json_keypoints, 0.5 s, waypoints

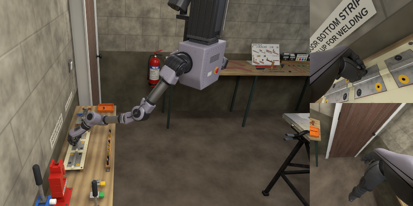R 454 -395 1216, 0 0 -100, 100 0 0, 96, tips 15 -12 123, 26 105 124, 5 106 125, -16 106 122, -40 102 103. L 511 606 898, 7 11 -99, -56 -82 -13, 1, tips 16 -40 123, 21 -57 125, 5 -55 125, -12 -43 56, -28 -40 51. Base. Camera -654 1324 1892, 53 -71 -46, -78 -62 5
{"right": {"points": [454.4, -395.4, 1336.0, 396.4, -395.4, 1216.0, 512.4, -395.4, 1216.0], "thumb": [15.0, -12.1, 123.1], "index": [25.9, 105.4, 124.4], "middle": [5.0, 106.3, 125.3], "ring": [-16.1, 106.2, 121.7], "little": [-39.7, 102.0, 103.2]}, "left": {"points": [502.8, 592.9, 1017.3, 505.1, 597.5, 897.0, 516.8, 614.4, 899.6], "thumb": [15.9, -40.5, 122.8], "index": [21.3, -57.3, 125.4], "middle": [5.0, -55.1, 125.2], "ring": [-11.8, -42.8, 55.6], "little": [-27.7, -39.8, 50.9]}, "base": [0.0, 0.0, 0.000]}

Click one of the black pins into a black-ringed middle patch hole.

{"right": {"points": [454.2, -395.8, 1336.3, 396.2, -395.8, 1216.3, 512.2, -395.9, 1216.3]}, "left": {"points": [504.9, 594.3, 1020.3, 506.9, 598.6, 900.0, 518.2, 614.9, 902.4], "thumb": [16.9, -55.4, 116.9], "index": [20.3, -48.4, 122.5], "middle": [5.0, -47.1, 121.3], "ring": [-11.5, -42.0, 56.3], "little": [-27.5, -39.9, 50.9]}, "base": [-0.1, 0.2, 0.000]}
